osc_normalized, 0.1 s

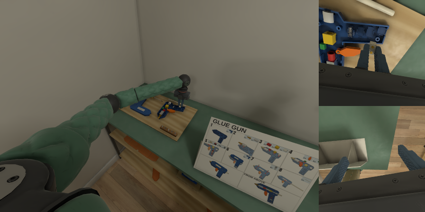R 645 -560 1167, 0 0 -100, 0 -100 0, 110. L 881 116 879, -1 0 -100, -13 -99 0, 13. Base. Head 20 40. Camera 144 25 1481, 71 26 -65, 34 -94 -1

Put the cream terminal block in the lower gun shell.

[0.000, 0.000, 0.000, 0.000, 0.000, 0.000, -1.00, 0.020, 0.004, -0.051, 0.000, 0.000, 0.000, 0.84, 0.000, 0.000, 0.000, 0.000, 0.000]
